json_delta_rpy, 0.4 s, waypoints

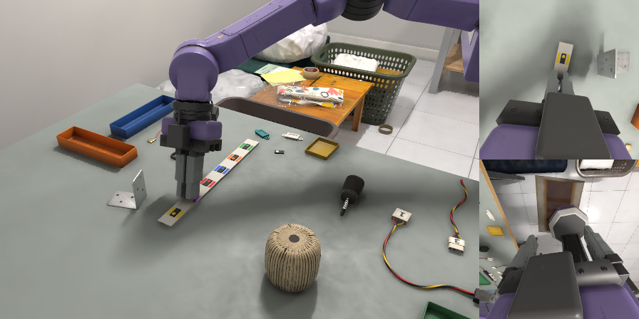R 420 61 223, 0 0 -100, 0 -100 0, 94. L 551 630 26, -9 42 -90, 99 -8 -14, 9. Camera 250 1107 468, 33 -76 -56, -92 -39 -1

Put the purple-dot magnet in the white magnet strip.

{"right": {"position": {"x": -0.1, "y": 0.2, "z": 0.0}}, "left": {"position": {"x": -1.0, "y": 1.6, "z": -2.3}, "rotation": {"roll": -6.8, "pitch": -5.2, "yaw": -1.3}, "grip": 0.00}}
